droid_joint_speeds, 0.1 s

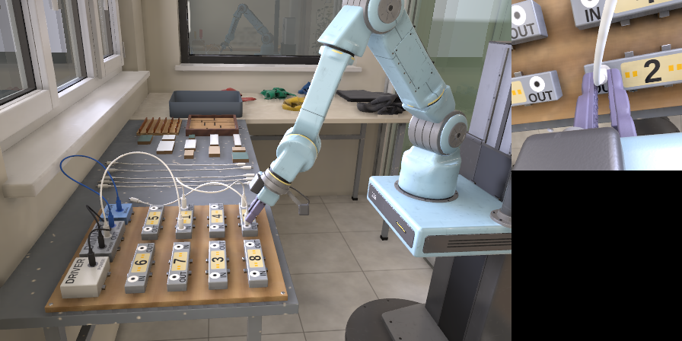R joints -25 39 -5 122 42 -16 -14, 563 150 58, 54 0 -84, 1 -100 1, 10. Torso joints 468. Camera 642 968 500, -10 -92 -37, -99 10 2

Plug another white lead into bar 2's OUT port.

[0.05, 0.09, 0.07, -0.02, -0.02, -0.10, 0.07, 0.99, -0.001]
